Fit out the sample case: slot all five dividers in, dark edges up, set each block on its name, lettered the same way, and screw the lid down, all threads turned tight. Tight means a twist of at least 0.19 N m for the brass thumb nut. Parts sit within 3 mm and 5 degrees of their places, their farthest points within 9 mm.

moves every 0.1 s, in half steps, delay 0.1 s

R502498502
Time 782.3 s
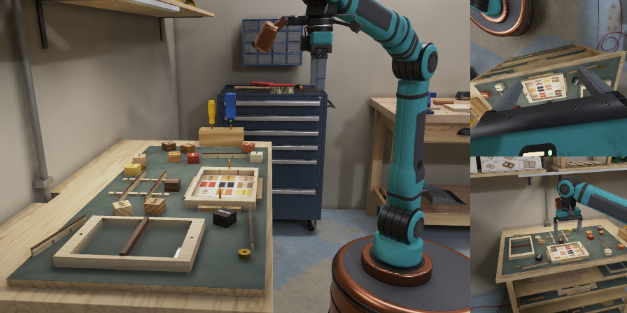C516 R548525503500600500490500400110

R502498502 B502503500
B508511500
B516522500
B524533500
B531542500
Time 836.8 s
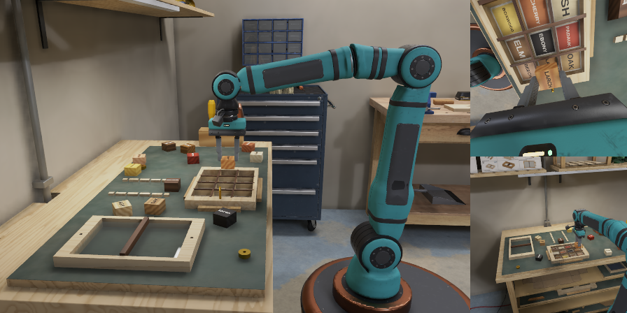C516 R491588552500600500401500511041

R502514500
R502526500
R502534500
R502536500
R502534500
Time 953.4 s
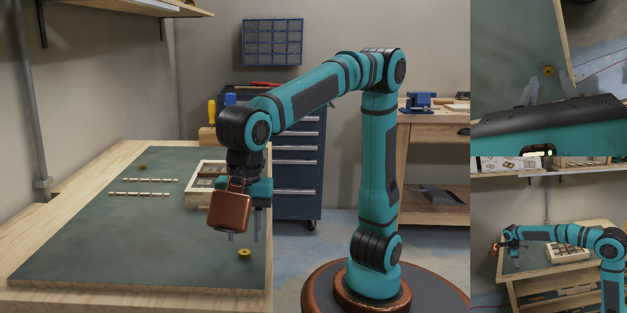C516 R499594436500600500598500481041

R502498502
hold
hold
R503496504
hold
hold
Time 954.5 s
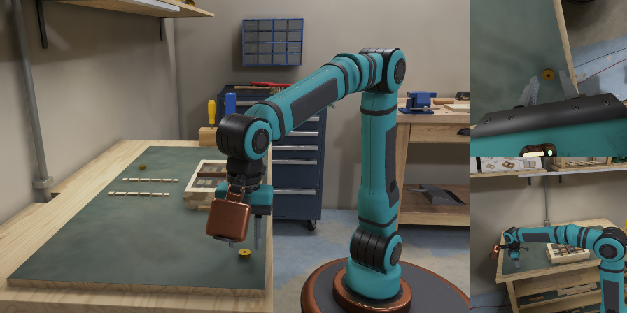C516 R499600436500600500598500479041

R502522502
hold
hold
hold
R502498502500500500472
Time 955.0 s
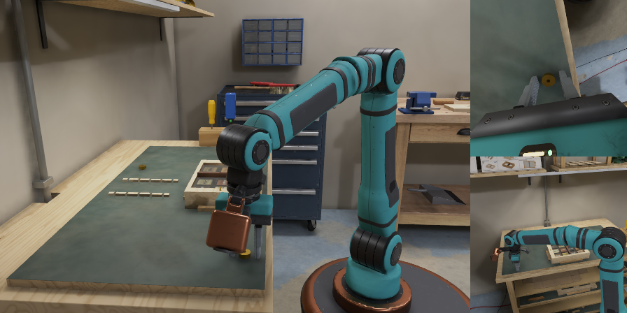C516 R499603436500600500598500479041

hold
hold
hold
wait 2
R500482502
R500464502
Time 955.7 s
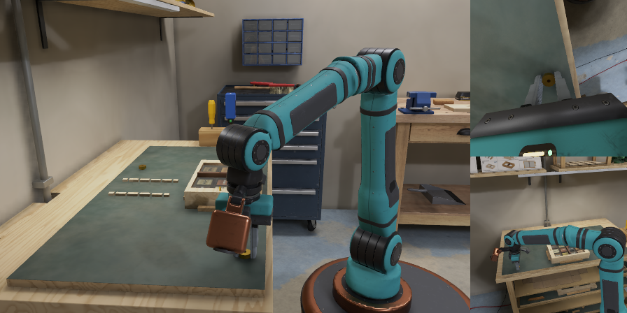C516 R499603436501600500598500479024

R500434508498494502500
R500414518500486502500
R493404546500464500500
R487412574500442500500
R479438605500420500500
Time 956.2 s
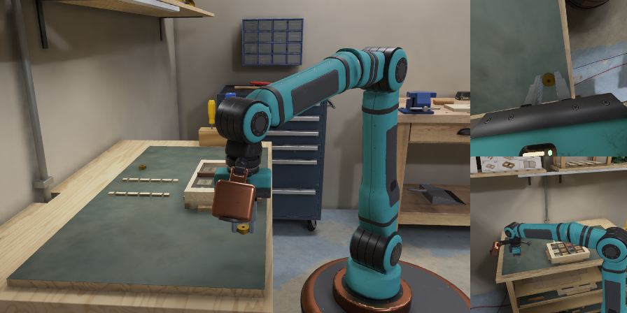C516 R498588441500600500600500492024

R476466619500406500500
R476486628502400500500
R474496628502398500500
R474498630502398500500
R474500630500398500500
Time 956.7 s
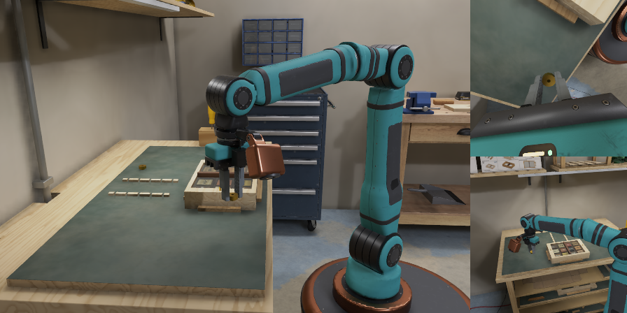C516 R492583469500600500575500566024

R474502630500398500500
R475506626502400502500
R477512613502410502500
R481514596502424502500
R487514566502450500500
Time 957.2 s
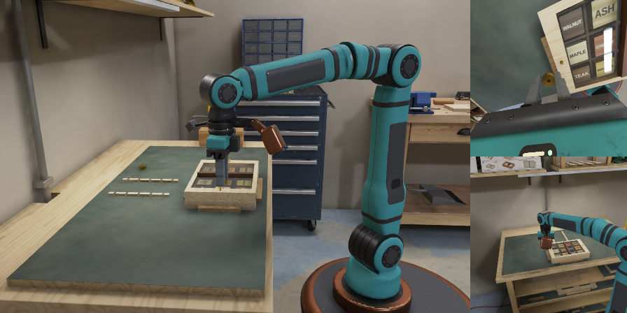C516 R486584495500600499513501599024

R493508536502472500500
R499504515
hold
hold
hold
hold
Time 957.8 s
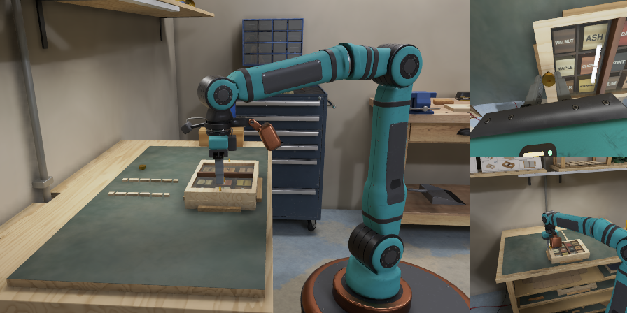C516 R485586500500600500501500600024

hold
R502498500
R500498498
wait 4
R502502502
R502506502
R502512502
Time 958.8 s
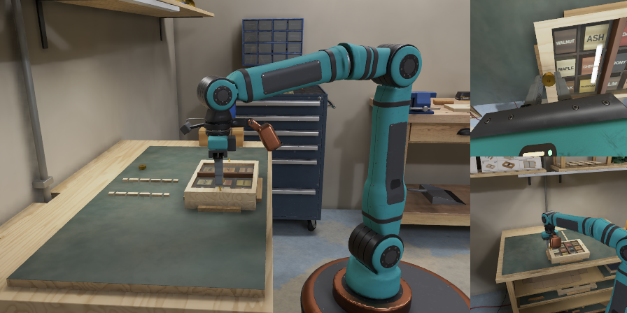C516 R485586499500600500501500600024

R502514502
R502514502
R502512502
R502510502
R502506502
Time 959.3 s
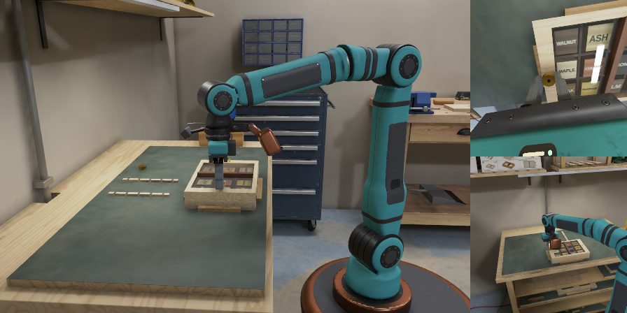C516 R485589499500600500501500600024

hold
hold
R502498502
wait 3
R502500502500544500500
R502500502500588500500
R502502502500624500500
R502502502500634500500
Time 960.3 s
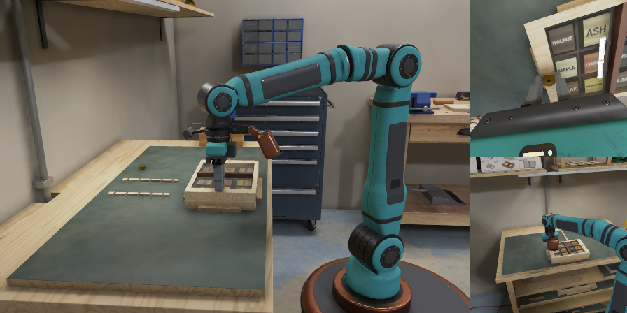C516 R485590499500600500531500595024

R504502501500636500500
R504502501500638500500
R504502501500636500500
R504502501500634500500
R504502501500632500500
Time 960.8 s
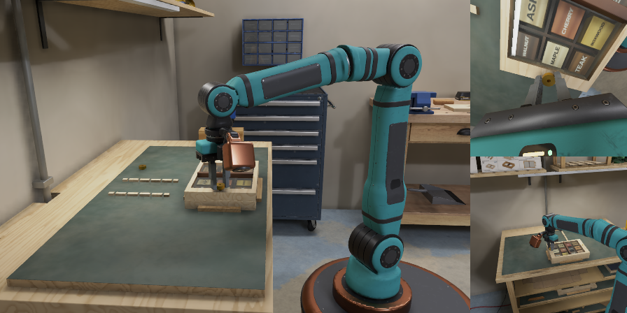C516 R485590500500600500598500522024

R504502499500632500500
R504502499500632500500
R504502499500632500500
R504502499500632500500
R504502499500632500500
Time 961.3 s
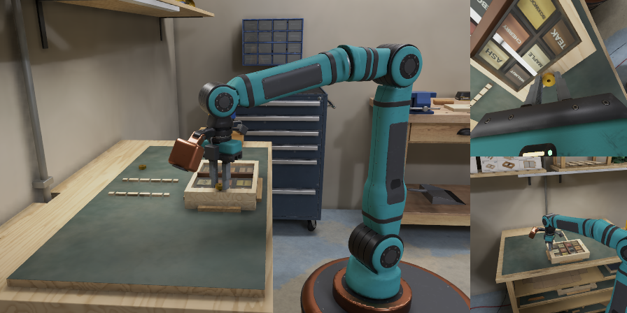C516 R486590499500600500571500430024

R504502499500632500500
R504502499500632500500
R504502499500632500500
R502502500500632500500
R502502500500632500500
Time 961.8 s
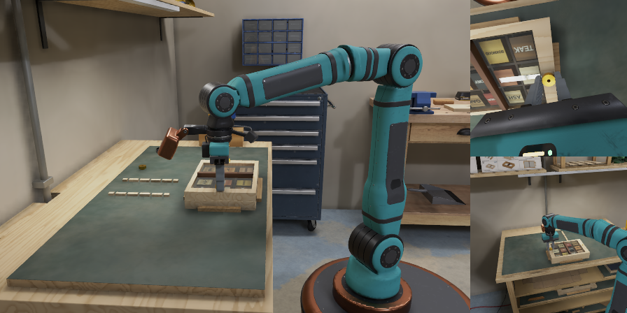C516 R486590499500600500479500402024

R502502500500634500500
R502502500500636500500
R502502500500636500500
R502502500500638500500
R502502500500638500500
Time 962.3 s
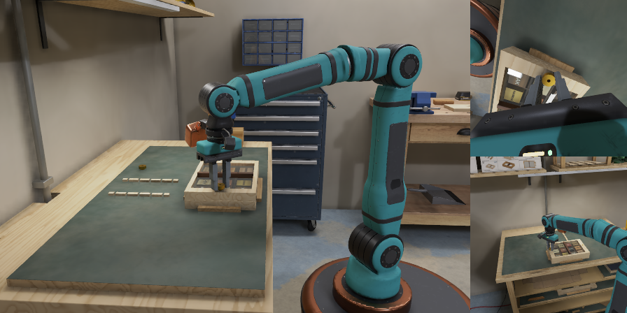C516 R486590499500600500410500457024

R502502500500638500500
R502502500500638500500
R502502500500638500500
R502502502498630500500
R502502502498592500500
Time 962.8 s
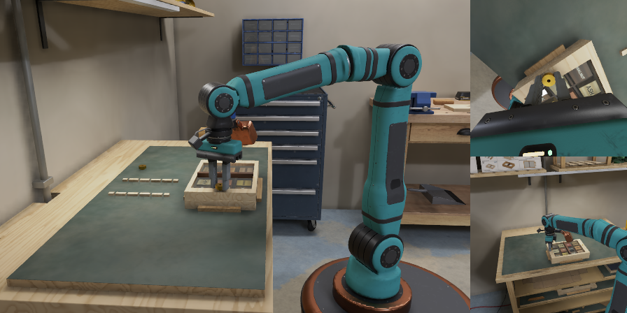C516 R485590499500600501424499565024

hold
R502502500500514498500
hold
hold
R504500501500456500510
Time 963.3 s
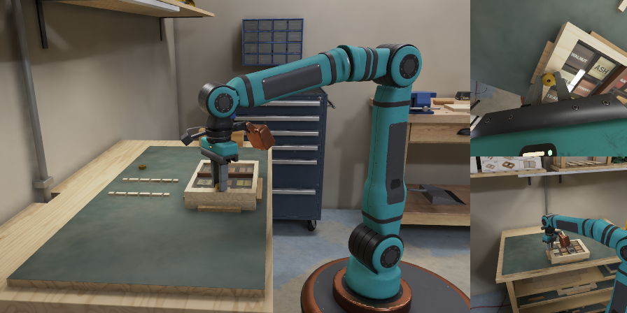C516 R485590499500600500447499585024

R504498501500410500509
R504498501500376500500
R502496502500370500500
R502498502500368500500
R502498502500368500500
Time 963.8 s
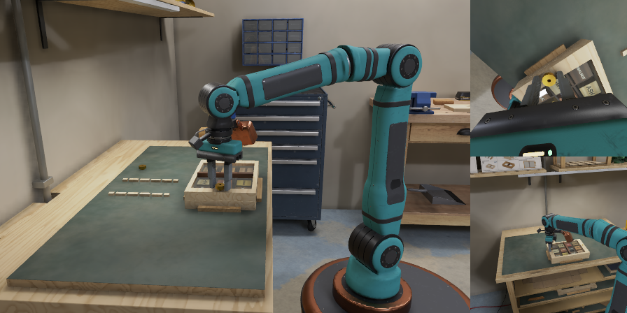C516 R486590499500600500408500538033

R502498502500368500500
R502496502500368500500
R502496502500368500500
R502498502498368500500
R502498500498368500500
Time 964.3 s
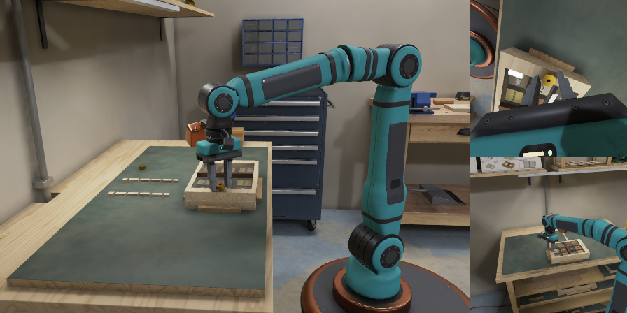C516 R486590499500600500419501442033

R502498502498368500500
R502496502500368502500
R502498502500370502500
R502498502498370500500
R500498502498370500500
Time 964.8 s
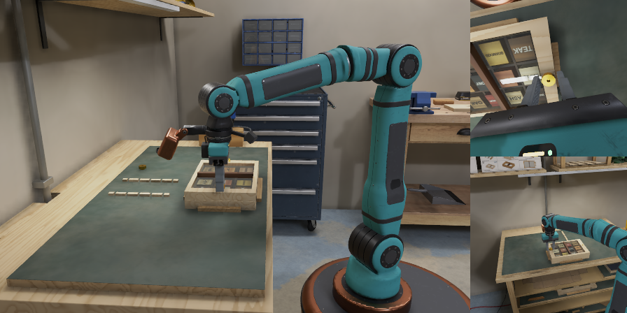C516 R486590499500600501515501401033

R500498502498368500500
R502496500500368500500
R502498500500368500500
R502498502500368500500
R502498502500368500500
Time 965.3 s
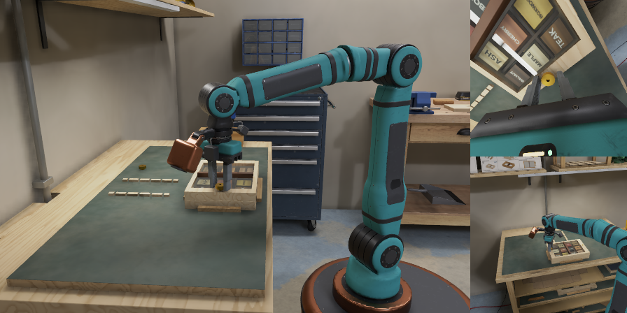C516 R486590499500600500592500460033

R502496502500368498500
R502498502500368498500
R500498502500368498500
R500498502500370500500
R502496502500370500500
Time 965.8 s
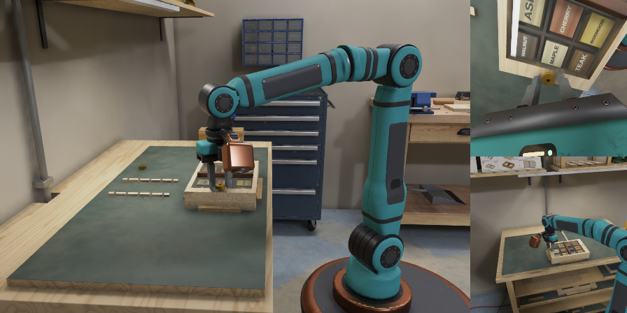C516 R486590499500600500588500548033

R502498502500370500500
R502498502500400500500
R502498500500444500500
hold
hold
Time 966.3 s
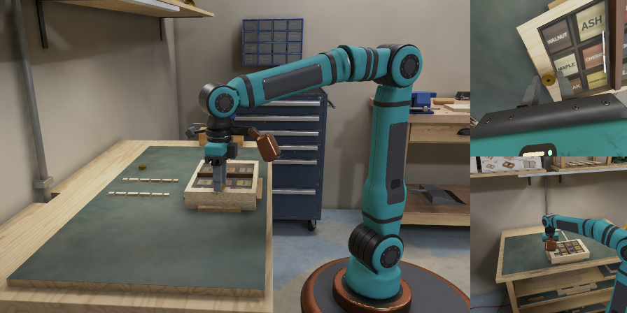C516 R486590499500600500523500597033

hold
R500498502500544500484
R500498502500590500500
R502498502500624500500
R502498502500632500500
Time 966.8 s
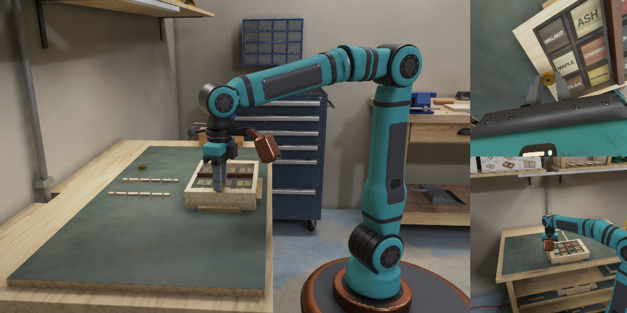C516 R486590499500600500551500586024

R502498502500632500500
R502498502500632500490
R502498502500632500500
R502498502500632500500
R502498502500632500500
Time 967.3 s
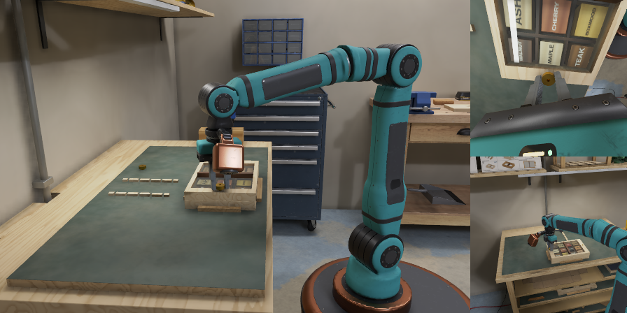C516 R485590499500600500600500502024

R502498502500632500500
R502498502500632500500
R502498502500632500500
R504498501500632500500
R504498501500632500500
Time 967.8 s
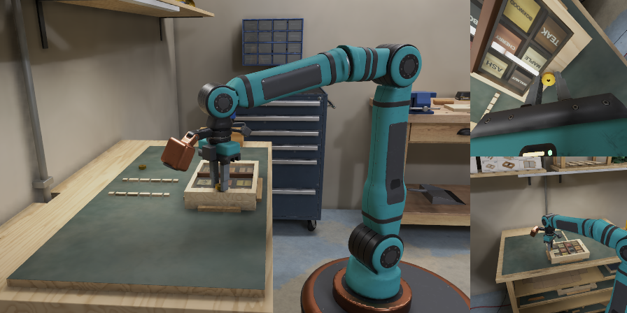C516 R485590499500600500555500416024

R504498501500632500500
R504498501500632500500
R504498501500630500500
R504498501500630500500
R504498501500632500500
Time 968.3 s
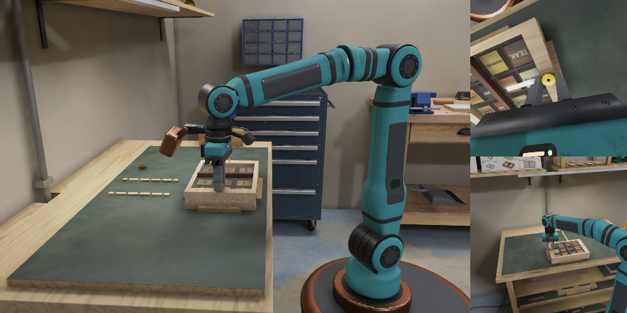C516 R485590499500600500459500409024

R504498501500632500500
R504498499500632500500
R504498499500632500500
R504498499500632500500
R502498500500632500500
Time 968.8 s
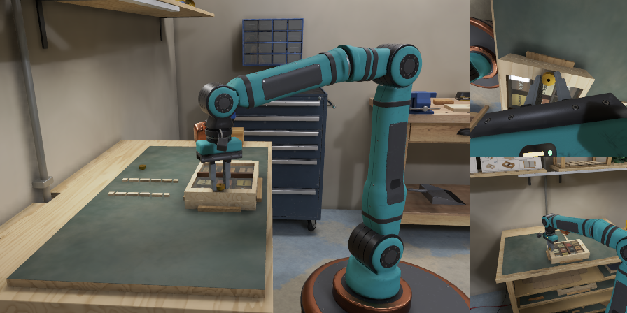C516 R485590499500600500403500476024

R502498500500630500500
R502498500500632500500
R502498500500630500500
R502498500500600500500
R502498500500556500500
